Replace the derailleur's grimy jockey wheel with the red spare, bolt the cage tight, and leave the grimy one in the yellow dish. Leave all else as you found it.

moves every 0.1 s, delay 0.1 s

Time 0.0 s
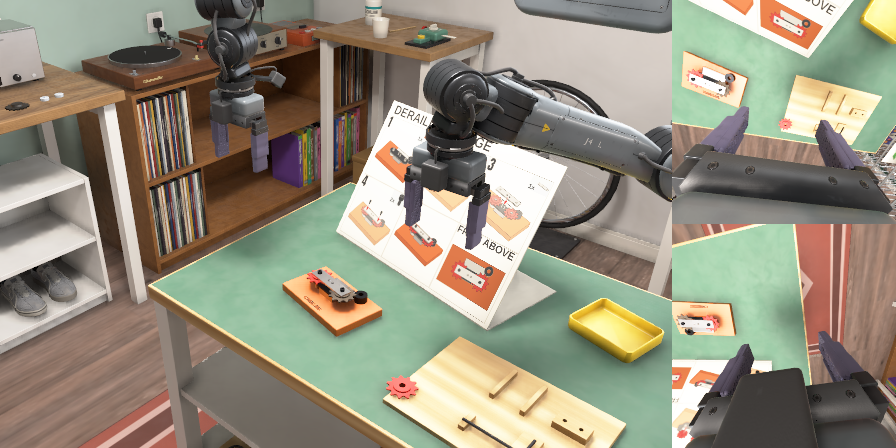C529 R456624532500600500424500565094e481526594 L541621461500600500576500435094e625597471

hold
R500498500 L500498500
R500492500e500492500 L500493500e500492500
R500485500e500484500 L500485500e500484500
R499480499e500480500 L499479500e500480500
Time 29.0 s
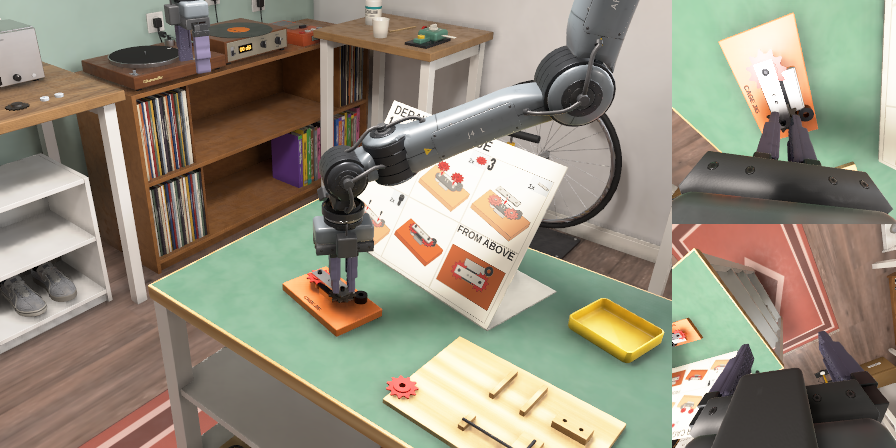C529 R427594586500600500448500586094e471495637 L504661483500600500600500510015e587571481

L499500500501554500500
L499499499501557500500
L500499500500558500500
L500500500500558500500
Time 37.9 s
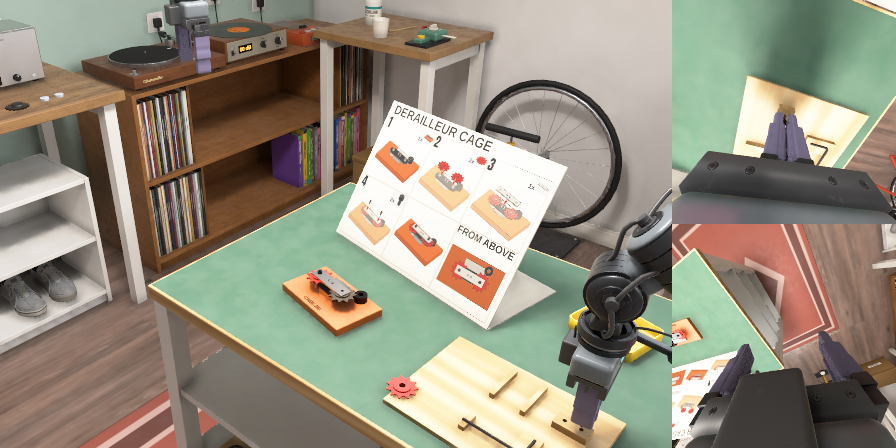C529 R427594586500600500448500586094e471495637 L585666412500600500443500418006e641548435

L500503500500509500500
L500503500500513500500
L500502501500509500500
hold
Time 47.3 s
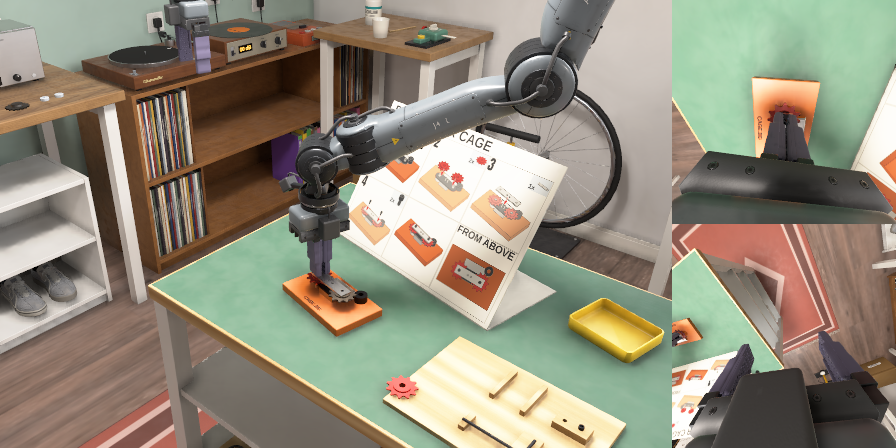C529 R427594586500600500448500586094e471495637 L494662497500600500584500555007e574568482

L500500500500523500500
L500500499500543500500
L500500499500553500500
L500500499500557500500
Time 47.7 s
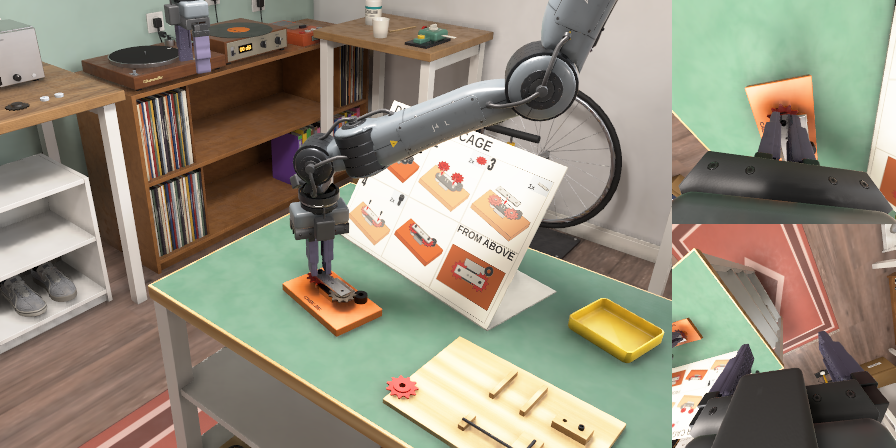C529 R427594586500600500448500586094e471495637 L494662497500600500599500517014e574568479

L500500499500558500500
L500500500501557500500e485494480
L500500500501557500500
L499500499500558500500
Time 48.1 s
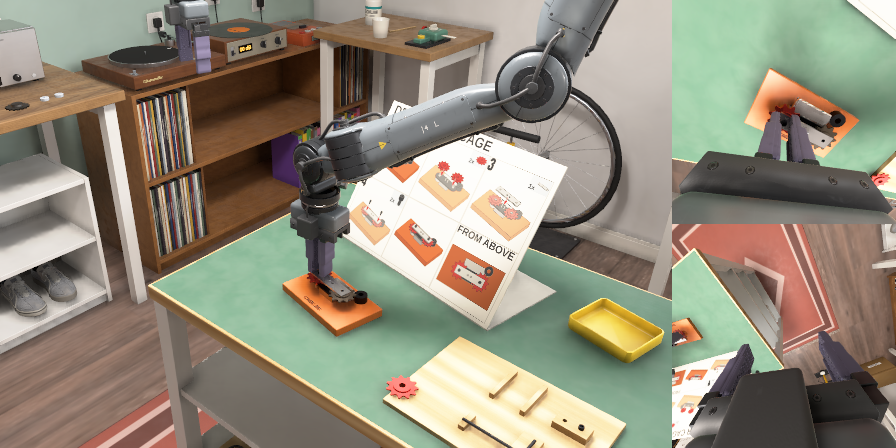C529 R427594586500600500448500586094e471495637 L494662497500600500575500434014e569566470

L500500500500558500500
L500500500501557499500
L500500500500557499500
L499499500500557500500e475485490
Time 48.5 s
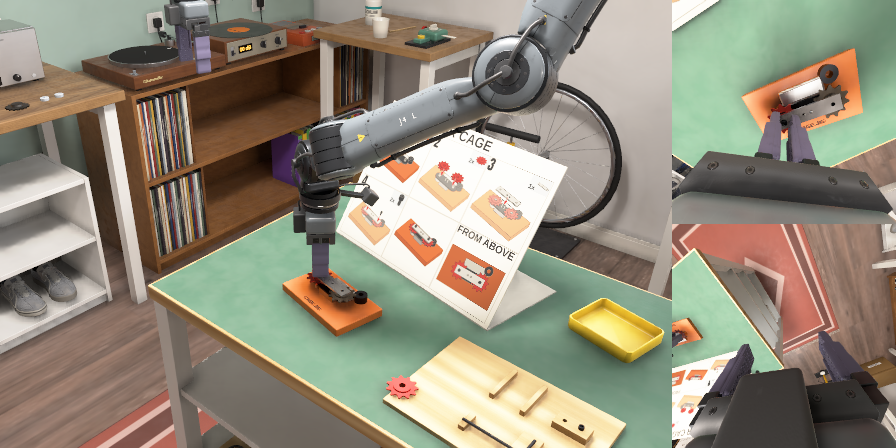C529 R427594586500600500448500586094e471495637 L494662497500600500494500400014e560562463

L500500501500557499500
L499500500500557499500
L500500501501557500500
L500499499500557500500
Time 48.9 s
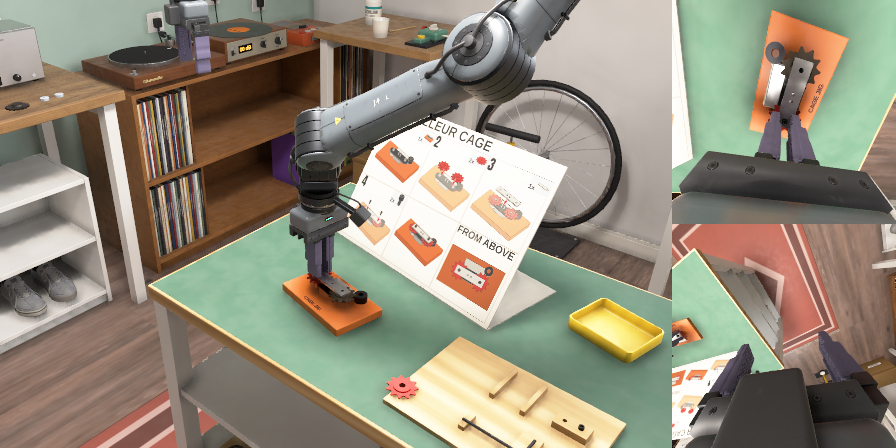C529 R427594586500600500448500586094e471495637 L494662497500600500413500451014e548554459

L500500499500557500500
L500500501500557500500
L500499500500557500500
L500499500500557500500
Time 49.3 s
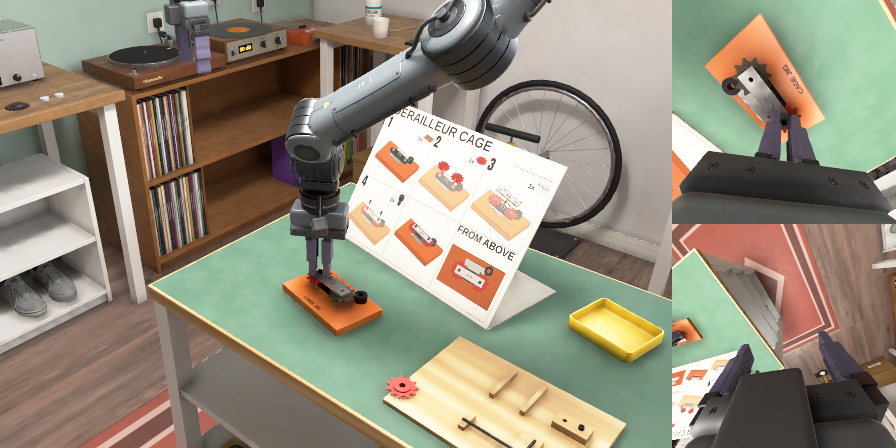C529 R427594586500600500448500586094e471495637 L494662497500600500407500537014e541548458

L499500500500558500486
L500500501500558500500e482484505
L500500500500555500500
L500499500500547500500
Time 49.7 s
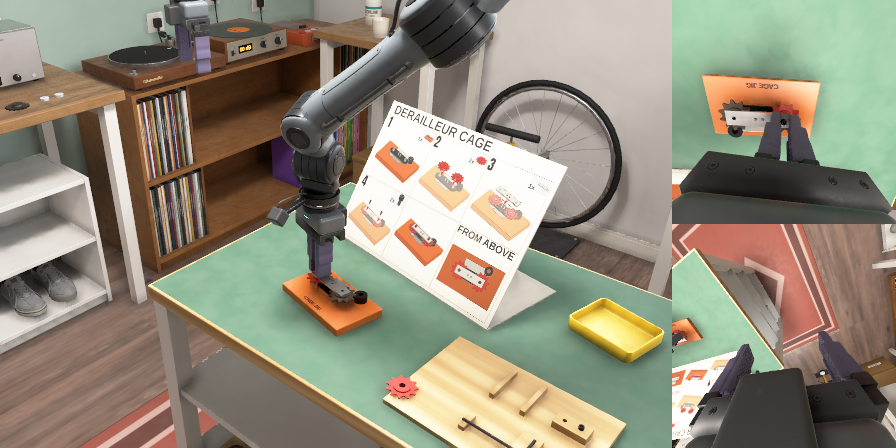C529 R427594586500600500448500586094e471495637 L494662497500600500470500595008e534541460

L500500500500533500500e496496502
L500500500500505500500
L500500500500477500500
L500500501500457500500
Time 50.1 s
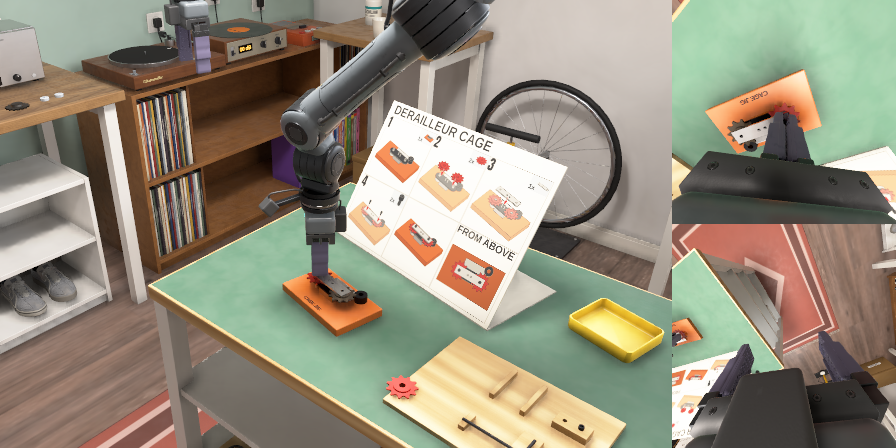C529 R427594586500600500448500586094e471495637 L494662497500600500481500598006e534542459

L500500501500446500500
L500500501500443500500
L500500501501443500500
L500500501501442500500
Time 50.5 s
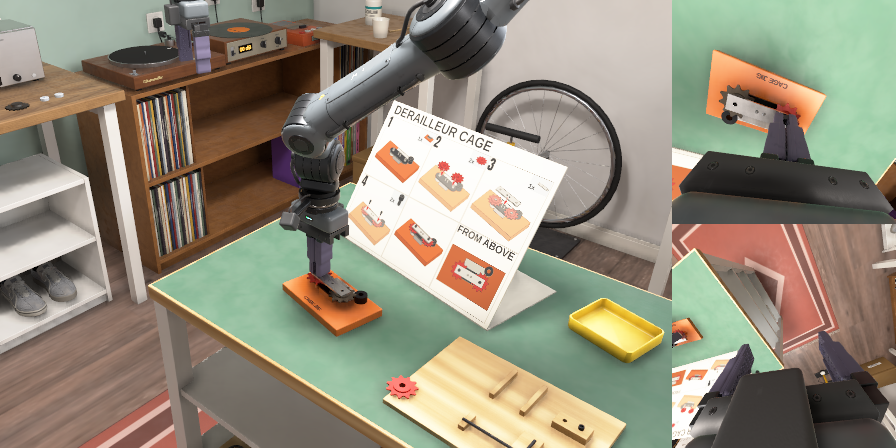C529 R427594586500600500448500586094e471495637 L494662497500600500413500550006e541548458

L500500501501442500500
L500500501501443500500
L500500501500443500500
L500500501500442500500
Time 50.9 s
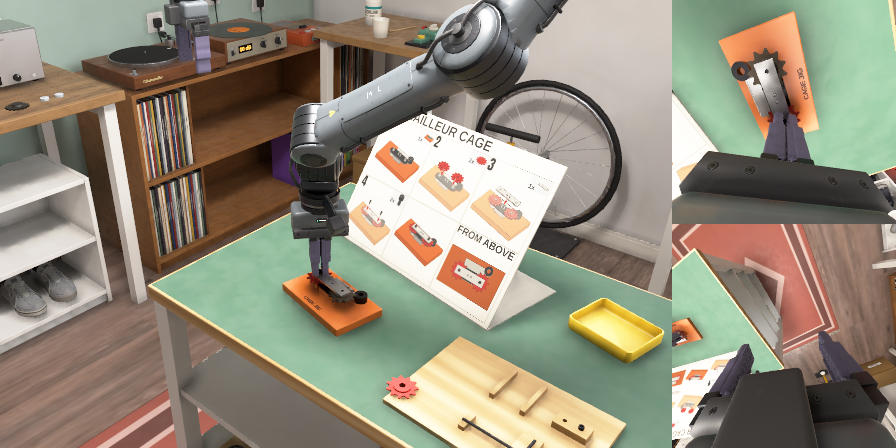C529 R427594586500600500448500586094e471495637 L494662497500600500407499464006e549554459

L500500501501442500500
L500500501501443500500e518513506
L500500501501443500500
L500500501500442500500
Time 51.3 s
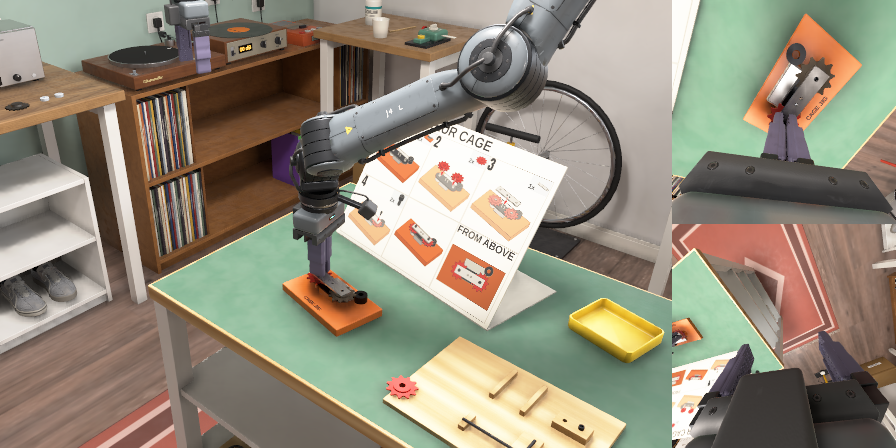C529 R427594586500600500448500586094e471495637 L494662497500600500459500409006e555559461

L500500501500442500500
L500500501501443500500
L500500501501443500500
L500500501500442500500
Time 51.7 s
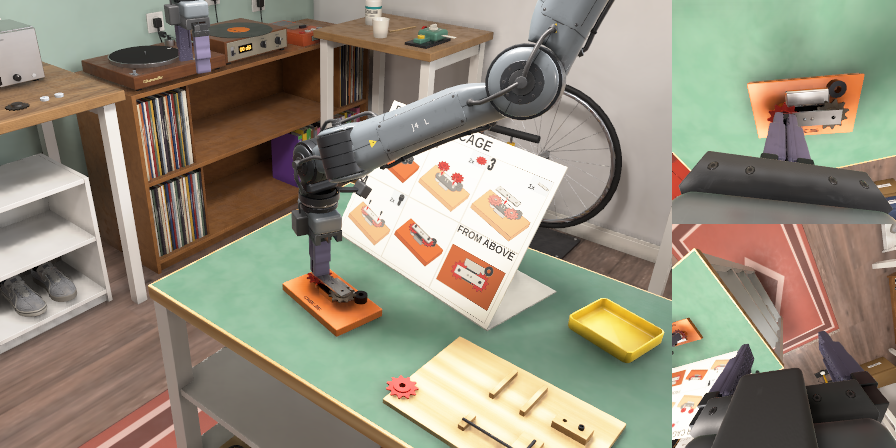C529 R427594586500600500448500586094e471495637 L494662497500600500546500411006e565565466

L500500501500442500500e515506517
L500500501500442500500
L500500501500443500500
L500500501500443500500e508502518
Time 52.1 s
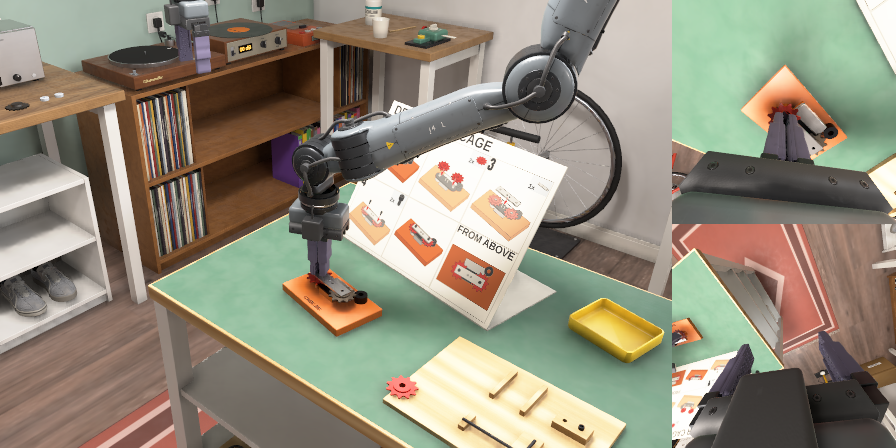C529 R427594586500600500448500586094e471495637 L494662497500600500598500481006e572568474

L500500501500444500510
L500500501501452500508
L500500501501464500500e502499508
L500500501500481500500
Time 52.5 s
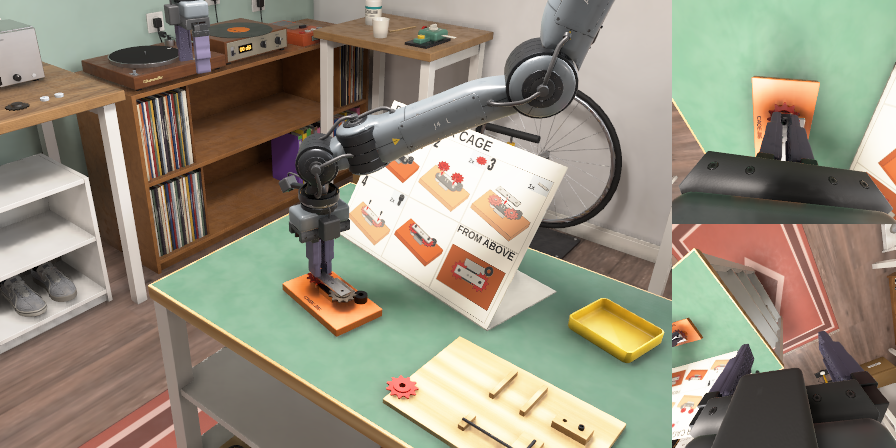C529 R427594586500600500448500586094e471496637 L494662497500600501583499556016e575568483

hold
hold
hold
hold
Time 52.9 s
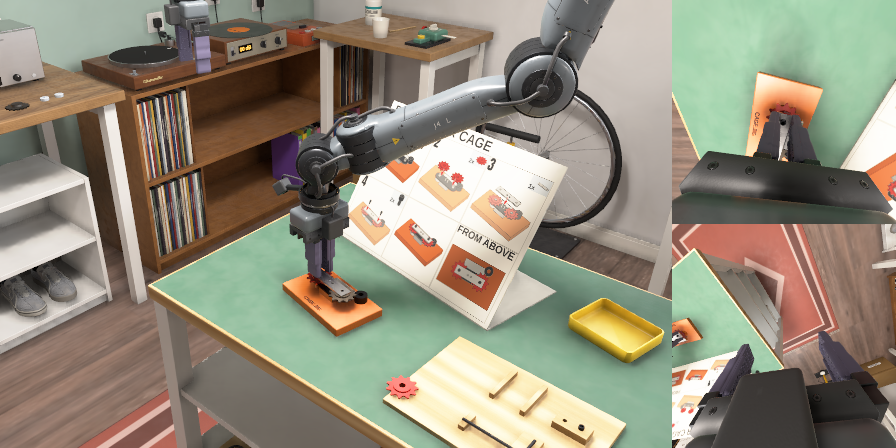C529 R427594586500600500448500586094e471495637 L494662497500600500577499564016e574568483

hold
hold
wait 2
L500500500500514500500
L500500500500530501500
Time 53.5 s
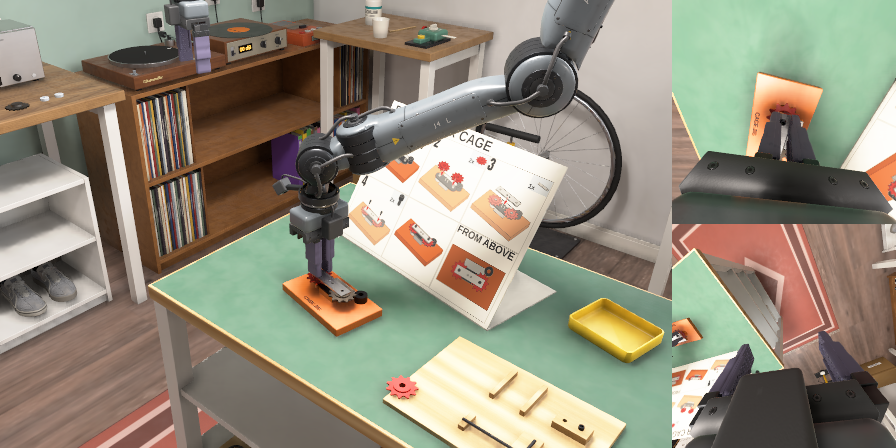C529 R427594586500600500448500586094e471495637 L494662497500600500577500564014e574568483

L499500499500544501500
L500500499500553500500
L500499500500557500500e489497478
L500500500500558500500
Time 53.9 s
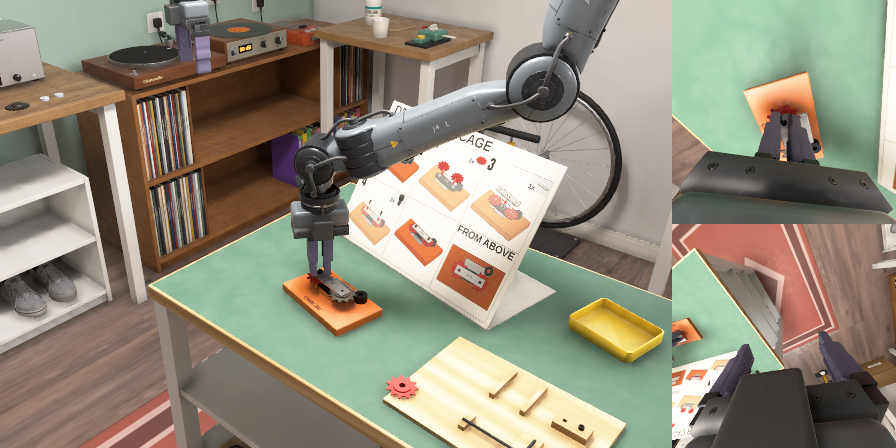C529 R427594586500600500448500586094e471495637 L494662497500600500600501506014e573568477

L500500499500557499500
L500500501501557499500
L500500501501557500500
L500500499500557500500e477488483
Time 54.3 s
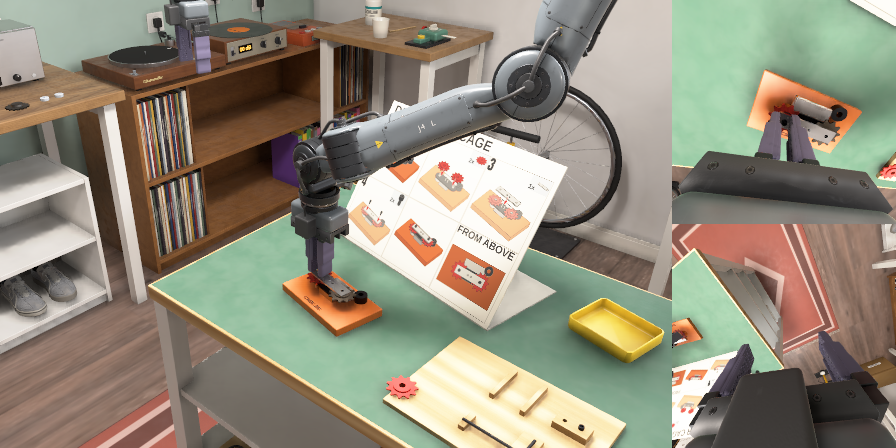C529 R427594586500600500448500586094e471495637 L494662497500600500567500426014e567566468

L500500499500557499500
L499499500500557499500
L500500501501557500500
L500500500501557500500
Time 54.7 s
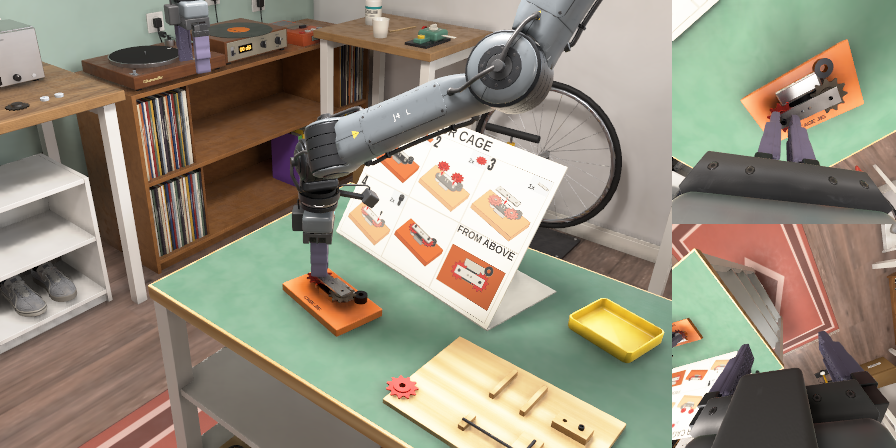C529 R427594586500600500448500586094e471495637 L494662497500600500473500404014e555559460

L500500500500557500500
L499500501500557500500
L500499500500558500500
L500499500500557500500
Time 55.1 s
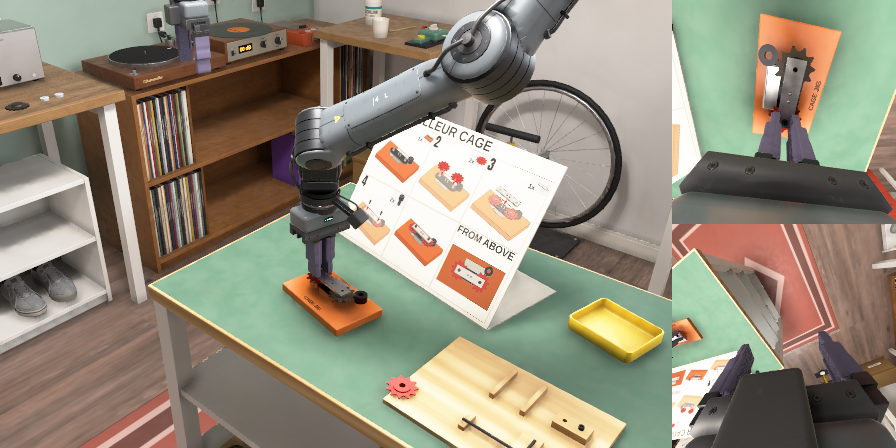C529 R427594586500600500448500586094e471495637 L494662497499600500413500451014e548554458

L500500500500557500500e479484500
L499500500500557500500
L499499500499558500500
L501500500500558500500
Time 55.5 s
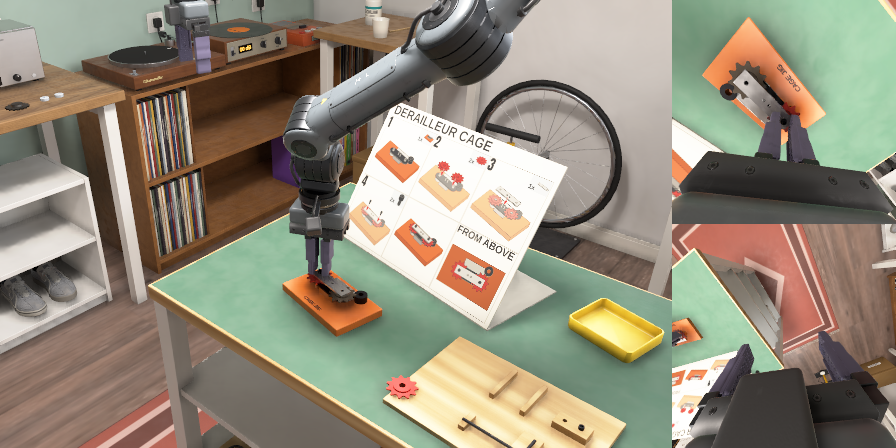C529 R427594586500600500448500586094e471495637 L494662497500600500407499537014e540547458

L500500501500557500500
L500500500500557500486
L500499501500557500500e490490504
L500500499500555500500e496496502
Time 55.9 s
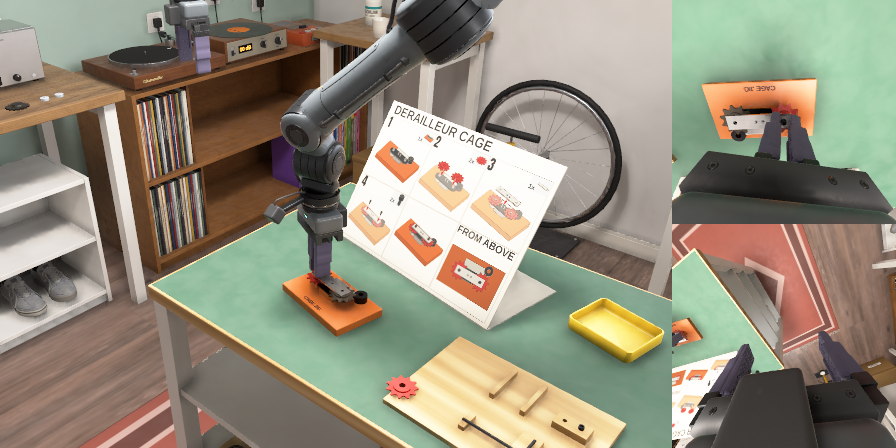C529 R427594586500600500448500586094e471495637 L494662497500600500482500598014e533540460

L500500500500547500500e499500501
L500500500500534500500e501502499
L500500500500505500500
L500500500500477500500
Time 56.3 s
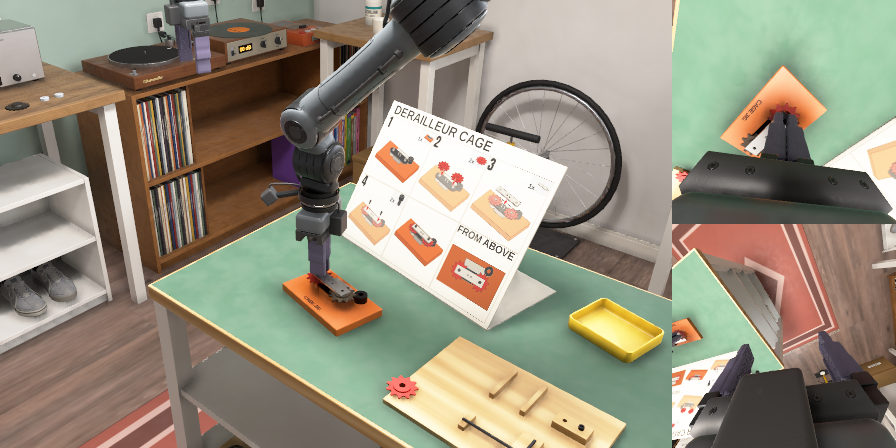C529 R427594586500600500448500586094e471495637 L494662497500600500540500592006e533540460

L500500500500458500500
L500500501500447500500
L500500501500443500500
L500500501501442500500
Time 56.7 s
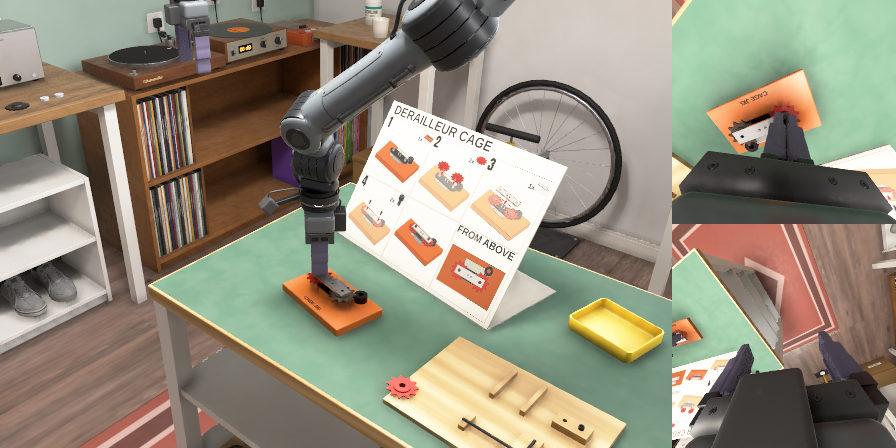C529 R427594586500600500448500586094e471495637 L494662497500600500484500599006e537545458

L500500501501443500500
L500500501500443500500
L500500501500442500500
L500500501501442500500
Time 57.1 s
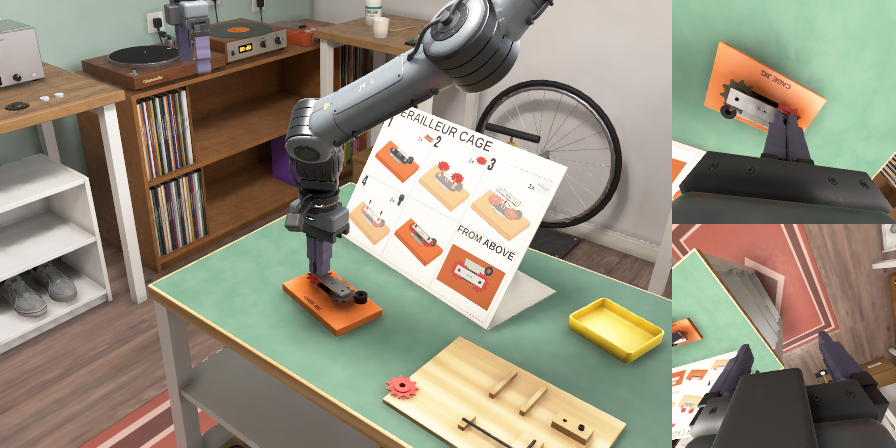C529 R427594586500600500448500586094e471495637 L494662497500600500413500550006e544551458

L500500501501443500500
L500500501501443500500
L500500501500442500500
L500500501500442500500
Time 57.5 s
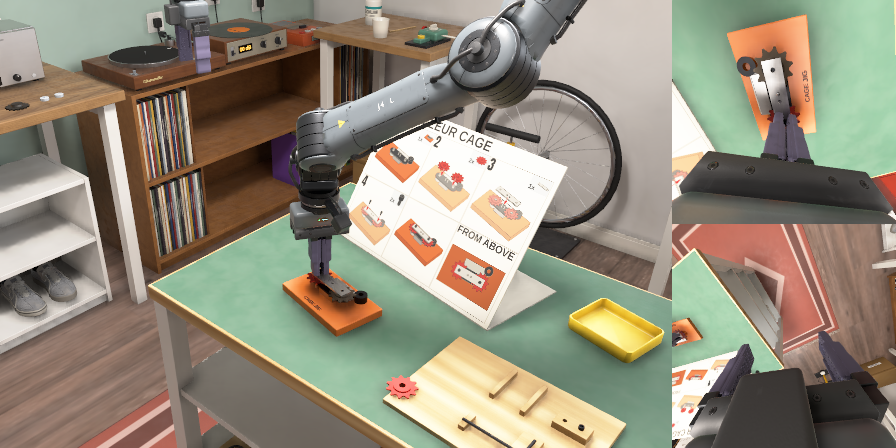C529 R427594586500600500448500586094e471495637 L494661497500600500407500463006e553558459

L500500501501443500500
L500500501501443500500
L500500501500442500500
L500500501500443500500
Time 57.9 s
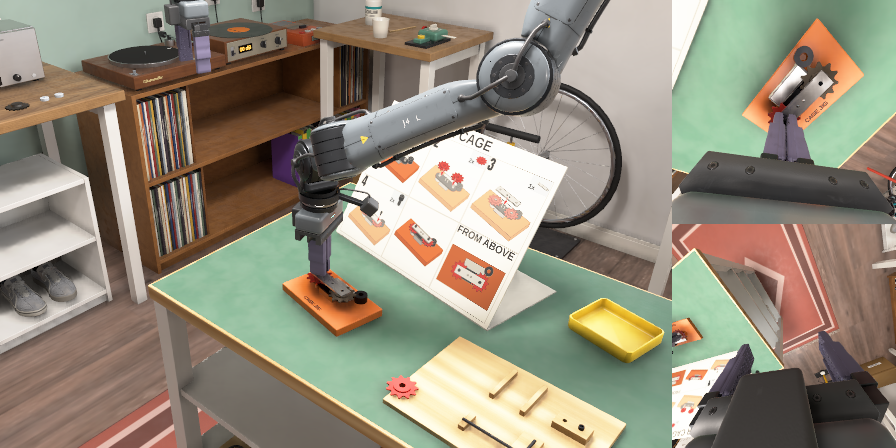C529 R427594586500600500448500586094e471495637 L494661497500600500471500404006e563564465

L500500501500443500500
L500500501500443500500
L500500501500442500500
L500500501501443500500
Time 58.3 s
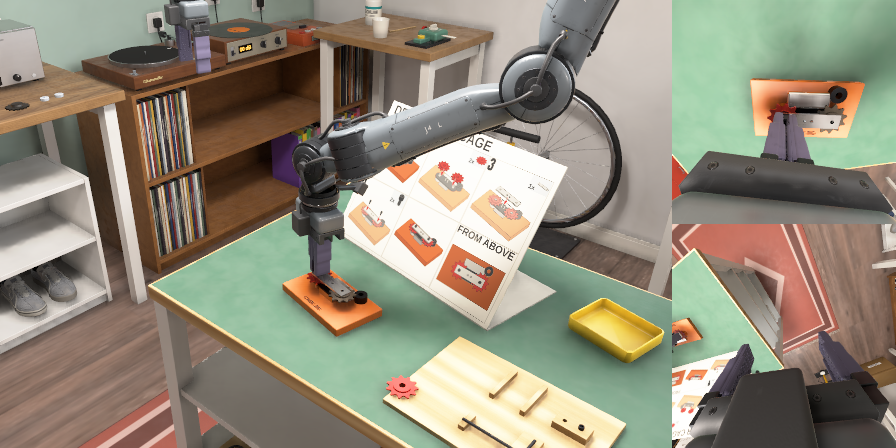C529 R427594586500600500448500586094e471495637 L494661497500600500556500417006e571567473

L500500500501443500500e507501518
L500500500500444500510
L500500500500453500508e502499514
L500500500500467500500e500500505
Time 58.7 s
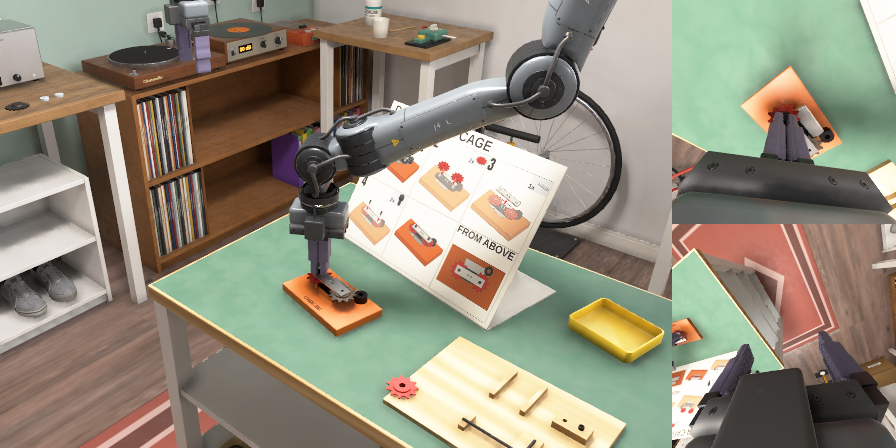C529 R427594586500600500448500586094e471495637 L494661497500600500600500491006e575568481

L500500500500495500500
L500500500500523500500
L499500501500543500500
L499500500500554501500
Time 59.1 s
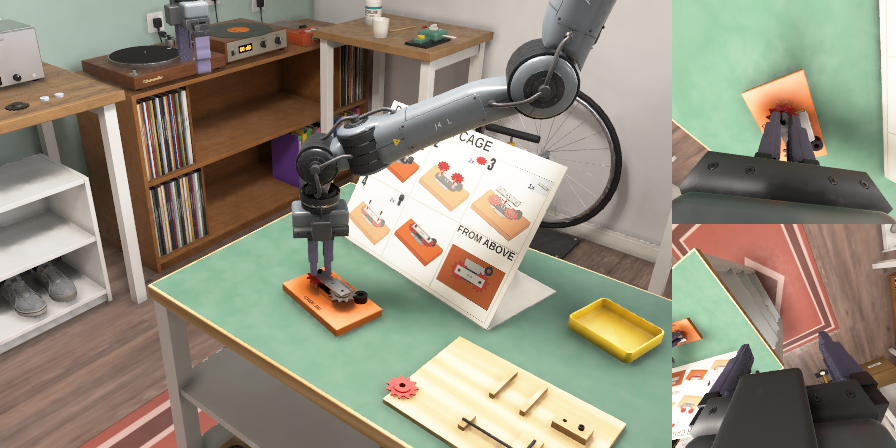C529 R427594586500600500448500586094e471495637 L494662497500600500600500502014e575568481

L500500500500557500500e490498477
L500500500500557500500
L499499500500558500500
L500499501501558500500
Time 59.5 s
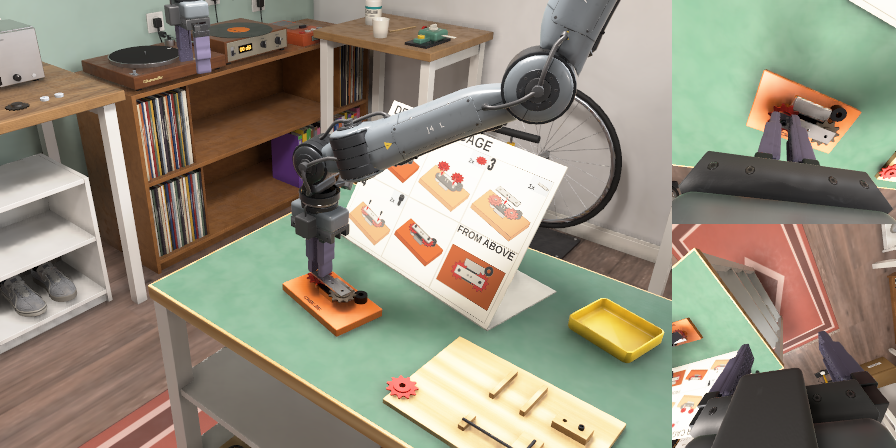C529 R427594586500600500448500586094e471496637 L494662497499600500559500419014e569567469

L499500500501558499500
L500500499500557499500
L499500500500557500500e476486485
L500500500500557500500
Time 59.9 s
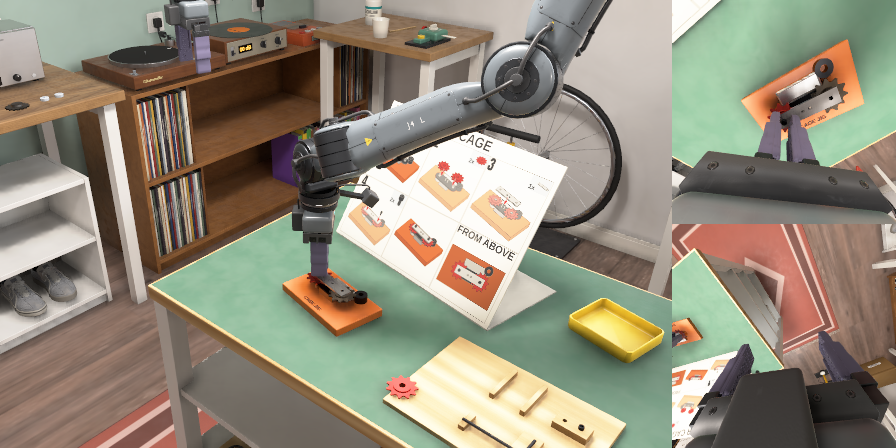C529 R427594586500600500448500586094e471496637 L494661497500600500484500401014e562564464

L500499499500557500500
L500500501501557499500
L500500500500557499500
L499499500500558500500
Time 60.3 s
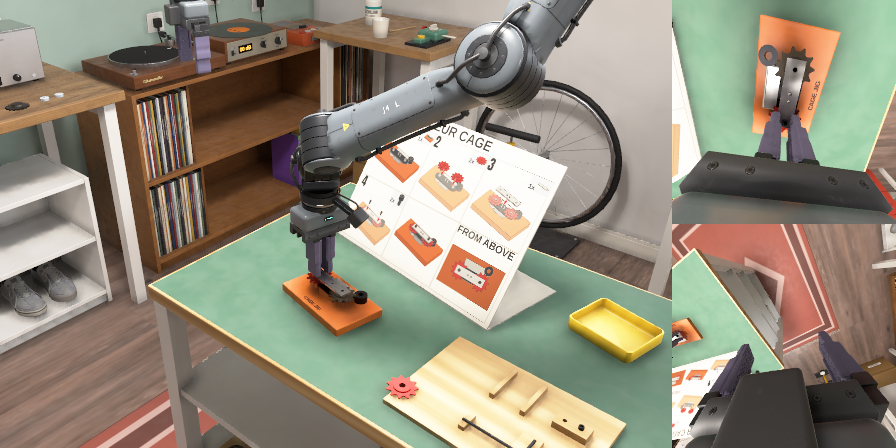C529 R427594586500600500448500586094e471495637 L494662497500600500413500451014e552557459

L500500500500557500500
L500500500500557500500
L500500501500557500500
L500499501500557500500
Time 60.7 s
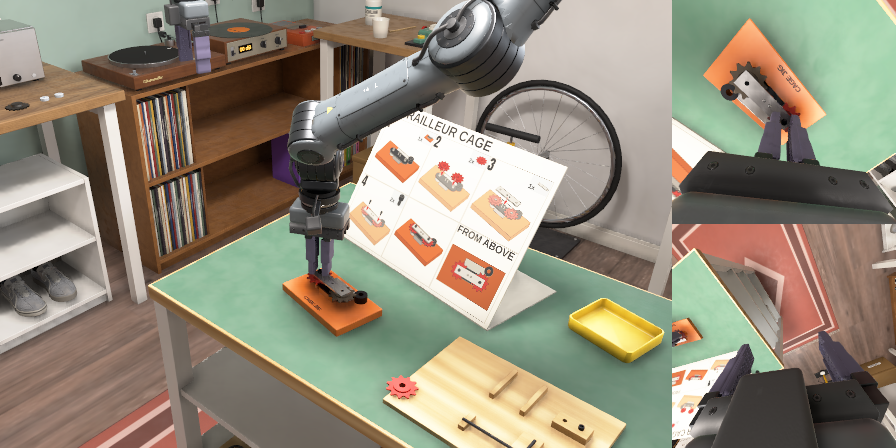C529 R427594586500600500448500586094e471495637 L494662497500600500407500537014e544551458

L500499500500558500500
L499500499500558500500
L499500500500557500500
L500500501500555500486
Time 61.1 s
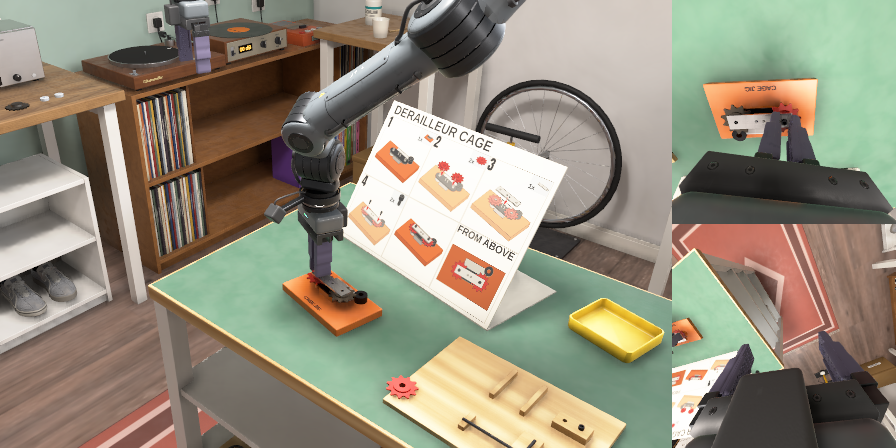C529 R427594586500600500448500586094e471495637 L494662497499600500471500596014e537545458

L500500500500547500500
L500500499500536499500
L500499500500520500500e497499502
hold
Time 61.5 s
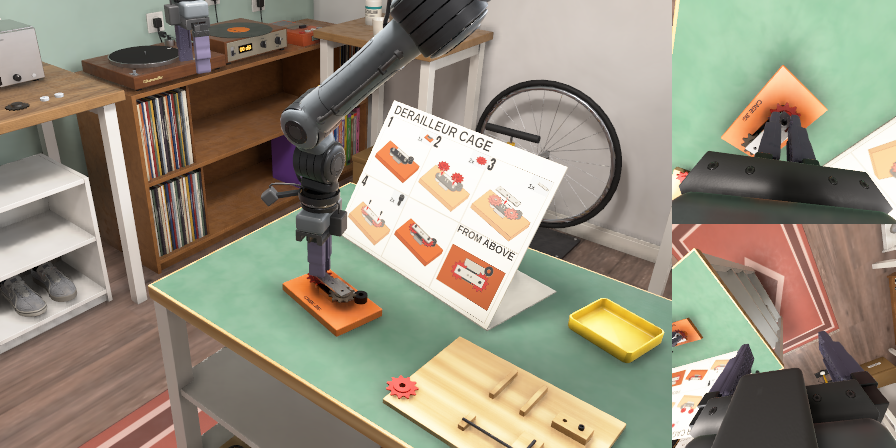C529 R427594586500600500448500586094e471495637 L494662497500600500542500591011e532540460

hold
hold
hold
hold
L501500500500485500500
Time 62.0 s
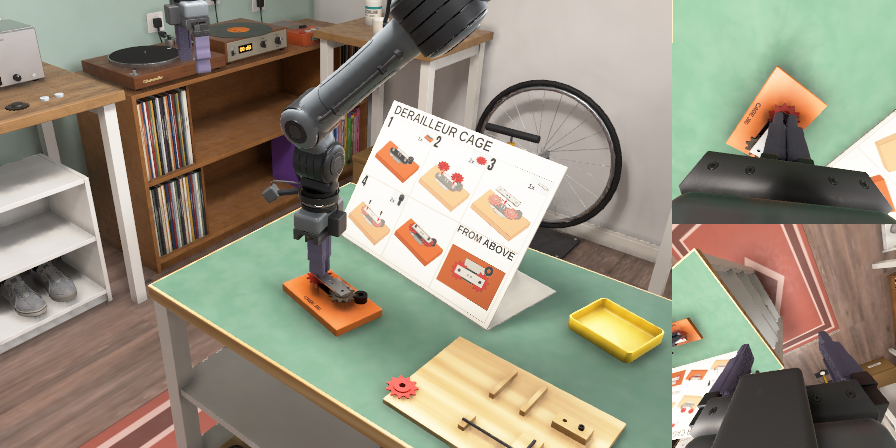C529 R427594586500600500448500586094e471495637 L494662497500600500546500589006e533540460

L501500500500469500500
L501500500500457500500
L500500500500447499500
L501500501501443499500
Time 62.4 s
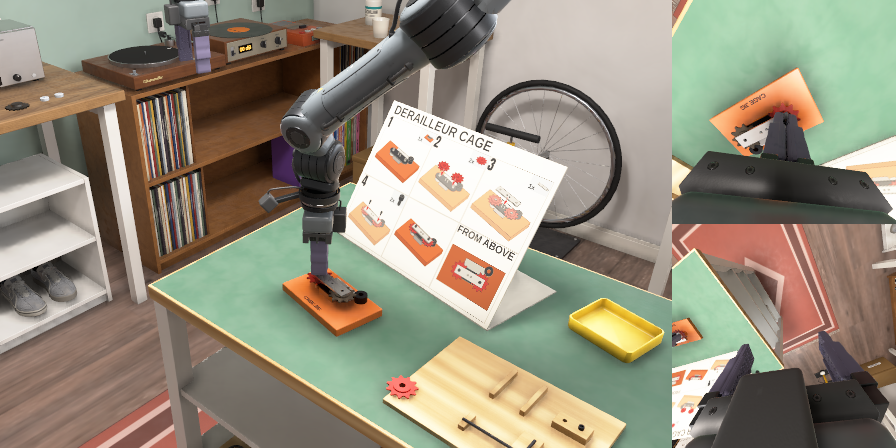C529 R427594586500600500448500586094e471495637 L494661497500600500485500599006e537545458

L501500501500442500500
L500500501500442500500
L500500501501442500500
L500500501501442500500
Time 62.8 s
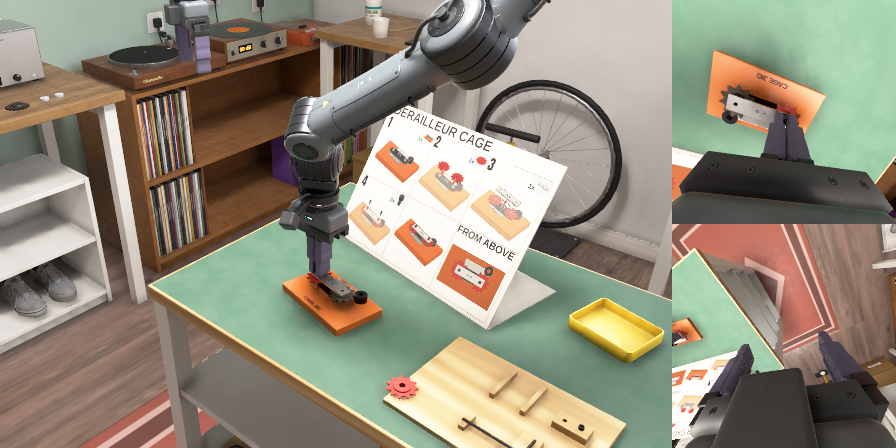C529 R427594586500600500448500586094e471495637 L494661497500600500419500559006e542549458

L500500501500442500500
L500500501500442500500
L500500501501443500500
L500500501501443500500
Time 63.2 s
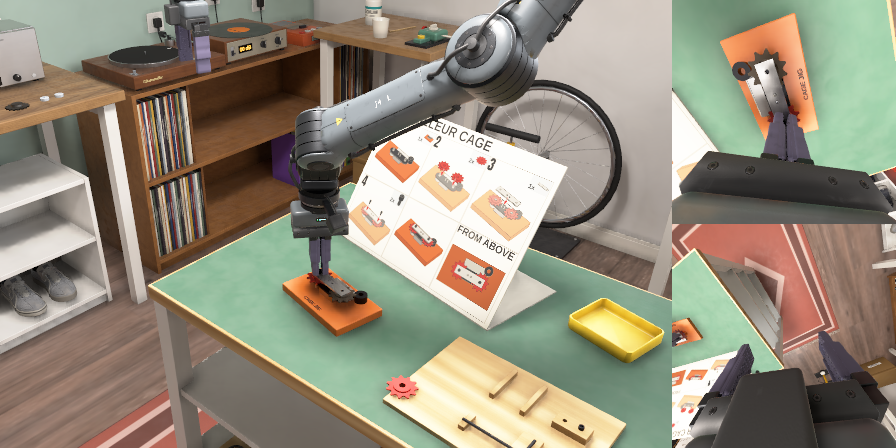C529 R427594586500600500448500586094e471495637 L494661497500600500404500474006e551556459

L500500501500443500500
L500500501500442500500
L500500501501442500500e520511512
L499500501501443500500
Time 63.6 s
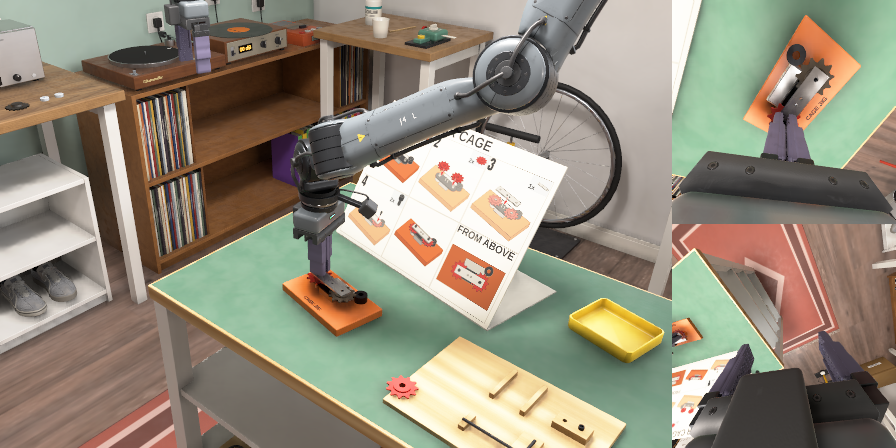C529 R427594586500600500448500586094e471495637 L494661497500600500460500408006e560562463

L499500501500442500500
L499500501500442500500
L499500501500443500500
L499500501500443500500
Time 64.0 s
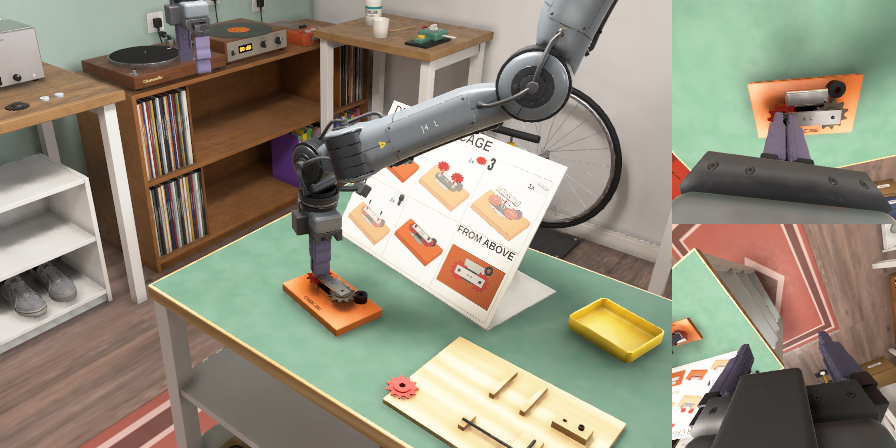C529 R427594586500600500448500586094e471495637 L494661497500600500546500411006e569566470

L499500500500442501500
L499500500500442501500e509503518
L500500500500444500510
L500500500500453500508e503500514
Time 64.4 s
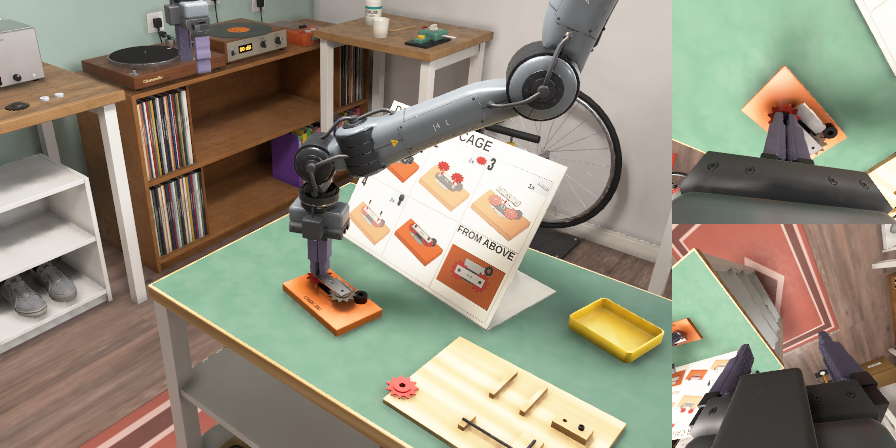C529 R427594586500600500448500586094e471495637 L494661497500600500600500491006e574568481

L500500500500466500500e501500505
L500500500500495500500
L499499500501523501500
L499499500501543501500
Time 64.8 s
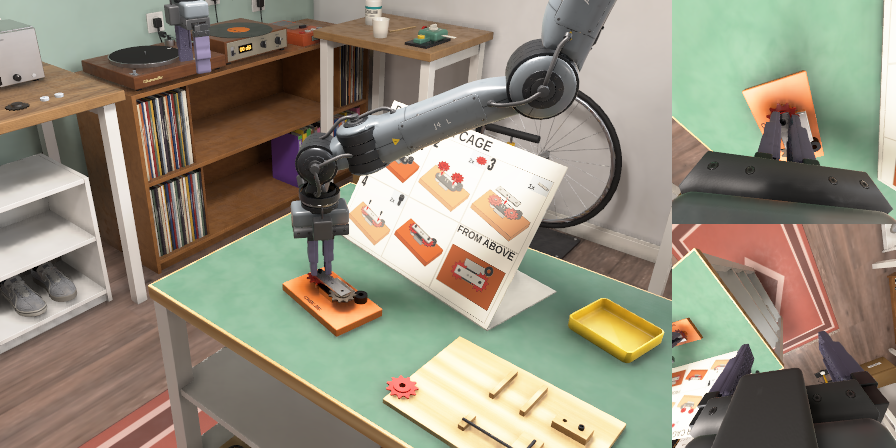C529 R427594586500600500448500586094e471496637 L494661497500600500600500509014e575568482

L500500500500554500500e492498479
L499500500500557500500
L499500500500557500500
L501500500500558500500
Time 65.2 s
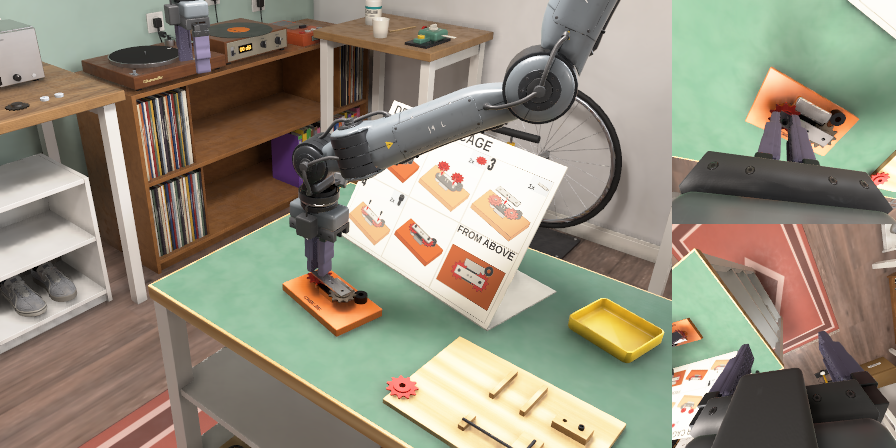C529 R427594586500600500448500586094e471495637 L494661497499600500575500434014e572568473

L500500500500558500500
L499500500500557499500e477489482
L500500500500557499500
L500499500501557499500
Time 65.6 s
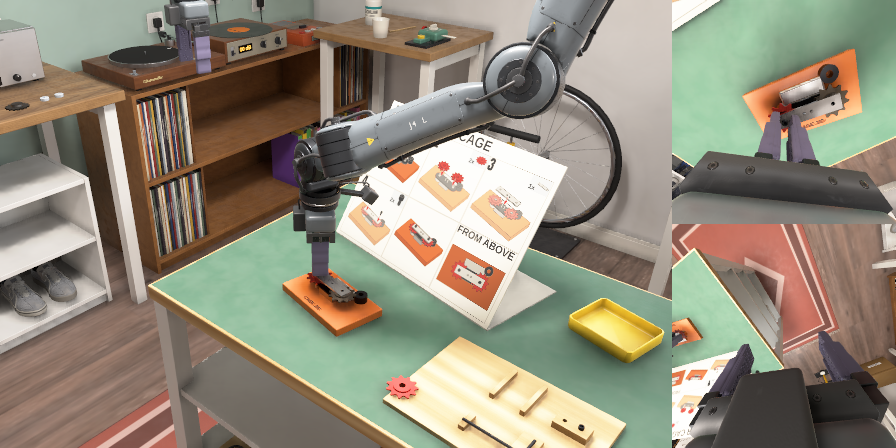C529 R427594586500600500448500586094e471495637 L494661497499600499495499400014e564564465

L500500500501557499500
L499500500500557500500
L500499500500557500500
L500500500500557500500
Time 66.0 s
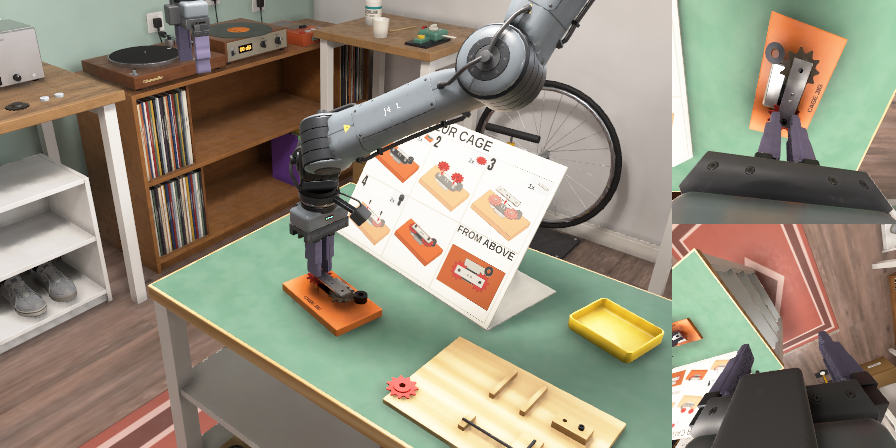C529 R427594586500600500448500586094e471495637 L494661497500600500419499441014e554559460

L500500500500557500500
L500499500500557499500
L500499500500557499500
L499500500500558500500
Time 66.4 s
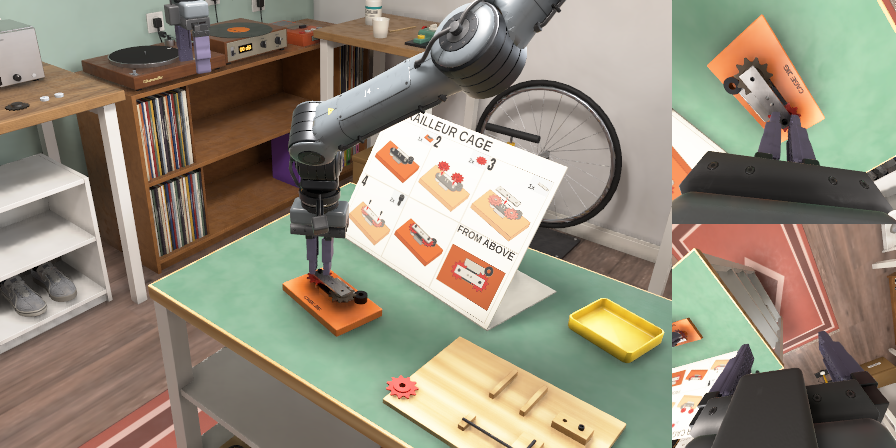C529 R427594586500600500448500586094e471496637 L494661497500600500403500526014e546552458

L500500501500558500500
L500500501500557500500e482483502
L500500500500557500486
L500499500500558500500
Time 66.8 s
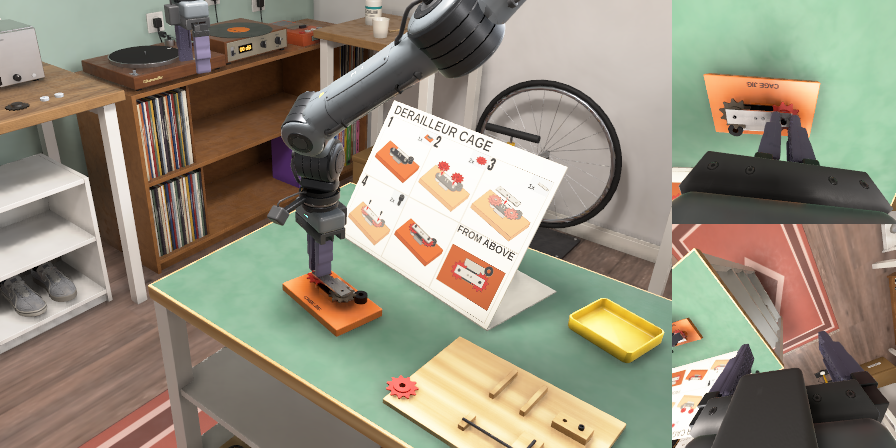C529 R427594586500600500448500586094e471495637 L494661497500600500460500592014e538546458

L500500500500556500500
L500500500500547500500
L500500500500533499500e497496502
L500500500500505500500
